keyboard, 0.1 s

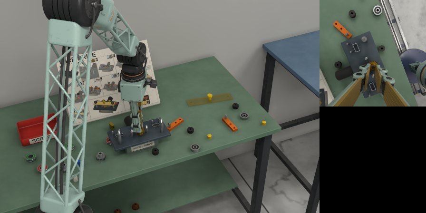R -131 1179 1401, 0 100 0, -15 0 -99, 16. Base. Camera 1298, -2 61 79, 100 4 0

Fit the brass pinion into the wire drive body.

> f1 x16
